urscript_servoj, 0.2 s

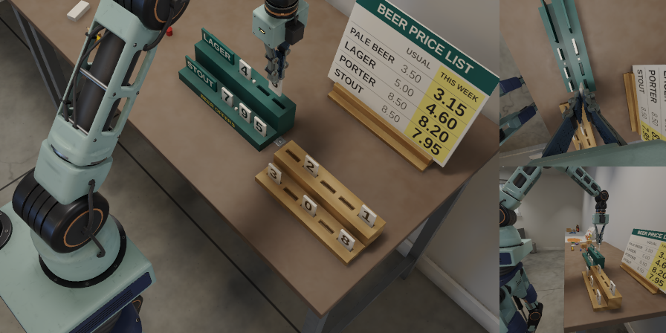R joints -5 34 3 89 -3 57 -79, 564 74 193, 0 0 -100, 100 -1 0, 5. Torso joints 438. Base. Camera -56 -502 1145, 37 39 -84, 74 -67 1
servoj([-0.0959, 0.5853, 0.0611, 1.5594, -0.0446, 1.0004, -1.3873])
rq_move(246)
set_torso([0.438])
set_base([0.000, 0.000, 0.0000])

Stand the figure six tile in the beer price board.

servoj([-0.1523, 0.6365, 0.0704, 1.5108, -0.0506, 0.9957, -1.3221])
rq_move(255)
